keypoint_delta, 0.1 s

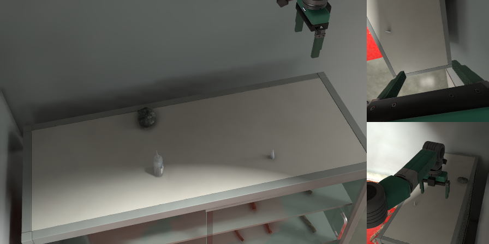R 315 834 1057, 0 100 0, -21 0 98, 110. Base. Camera 1100, -3 74 67, 100 4 0

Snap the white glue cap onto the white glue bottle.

hold
